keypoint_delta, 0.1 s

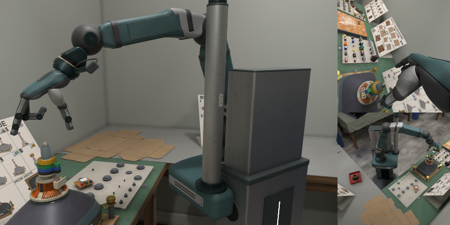R -295 165 603, -2 100 -1, -89 -2 -46, 72, tips 15 -12 123, 15 106 123, 6 44 77. Base. Camera 473, 0 21 98, 100 0 0

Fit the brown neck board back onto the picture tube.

R500500500504500502496500498t500500500i500499500m500499497
